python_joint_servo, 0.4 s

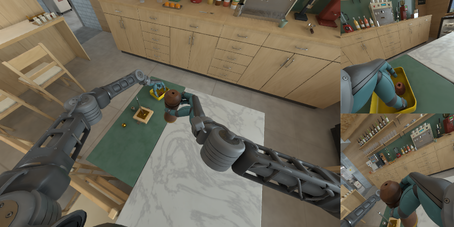R joints 85 33 -83 128 31 -56 139, 444 125 342, 7 89 -46, 100 -8 0, 46, tips 15 16 124, 21 77 125, 4 77 125, -13 73 121. L joints 69 39 -84 41 122 -43 -25, 712 337 25, -9 -38 -92, -97 23 0, 46, tips 15 -6 125, 15 -88 125, 7 -44 70, -10 -40 63. Torso joints 388. Base. Head 25 59. Camera 221 29 677, 47 22 -86, 43 -90 0
right.servo_j([1.484, 0.569, -1.443, 2.240, 0.534, -0.983, 2.431])
right.gripper.move(0.046)
right.move_thumb(0.015, 0.016, 0.124)
right.move_index(0.021, 0.077, 0.125)
right.move_middle(0.004, 0.077, 0.125)
right.move_ring(-0.013, 0.073, 0.121)
left.servo_j([1.200, 0.679, -1.466, 0.715, 2.135, -0.756, -0.431])
left.gripper.move(0.046)
left.move_thumb(0.015, -0.006, 0.125)
left.move_index(0.015, -0.088, 0.125)
left.move_middle(0.007, -0.044, 0.070)
left.move_ring(-0.010, -0.040, 0.063)
torso.move(0.388)
base.move(0.000, 0.000, 0.000)
head.move(0.439, 1.031)

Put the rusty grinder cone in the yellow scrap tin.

right.servo_j([1.486, 0.568, -1.442, 2.239, 0.537, -0.983, 2.430])
right.gripper.move(0.032)
right.move_thumb(0.016, 0.033, 0.121)
right.move_index(0.020, 0.067, 0.124)
right.move_middle(0.005, 0.071, 0.124)
right.move_ring(-0.012, 0.070, 0.121)
left.servo_j([1.252, 0.718, -1.520, 0.782, 2.142, -0.754, -0.379])
left.move_thumb(0.015, -0.005, 0.125)
left.move_middle(0.007, -0.044, 0.073)
left.move_ring(-0.010, -0.040, 0.066)
